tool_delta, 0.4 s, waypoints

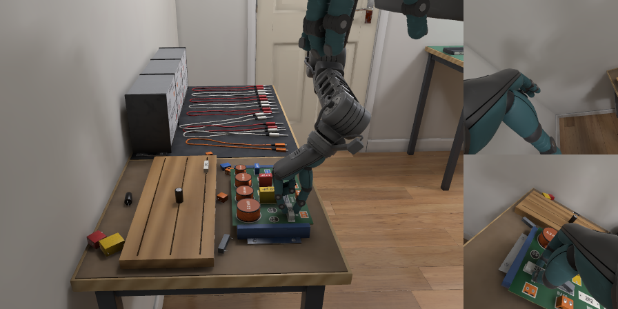R 120 468 667, -1 99 -13, -100 -1 -1, 1, tips 15 36 124, 16 57 125, 7 45 63, -10 43 56. L 118 55 339, 0 100 0, 90 0 43, 96, tips 15 12 123, 21 -106 124, 4 -106 125, -13 -107 122. Base. Camera 514, 0 45 89, 100 1 0

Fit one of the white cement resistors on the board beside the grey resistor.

R499500505500500500499t500499500i500501500m500500501r500500500 B500500500
